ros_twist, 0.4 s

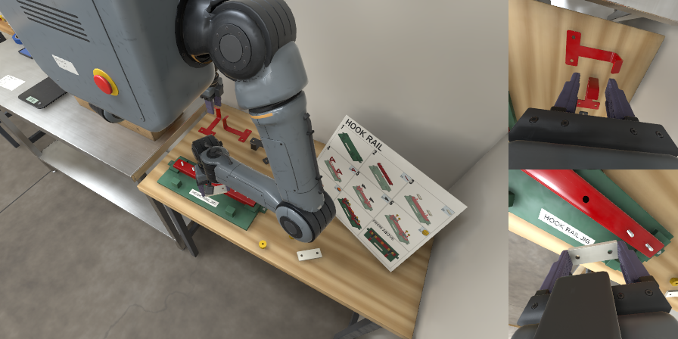R 83 -68 90, 0 0 -100, 70 -72 0, 75. L 400 149 114, 0 0 -100, 100 3 0, 42. Base. Camera -300 -445 917, 51 30 -81, 50 -87 -1

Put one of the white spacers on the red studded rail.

right_twist: {linear: {x: 0.047, y: 0.148, z: 0.018}, angular: {x: 0.00, y: 0.00, z: -0.67}}
right_gripper: {position: 0.065}
left_twist: {linear: {x: 0.000, y: 0.000, z: 0.000}, angular: {x: 0.00, y: 0.00, z: 0.00}}
left_gripper: {position: 0.042}
cmd_vel: {linear: {x: 0.000, y: 0.000}, angular: {z: 0.000}}
